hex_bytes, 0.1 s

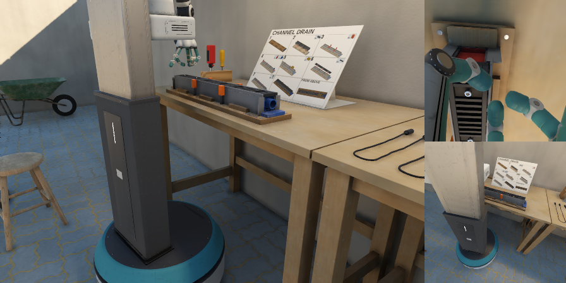R -129 121 1476, 0 100 0, 95 0 -30, 22, tips 0 -19 133, 112 -36 129, 11 16 132, -11 16 132, -112 -37 129. Base. Camera 1100, 0 34 94, 100 1 0

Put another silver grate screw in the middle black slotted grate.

85C866815800800800DB4800800800800800800800800800800800800800800800800800800
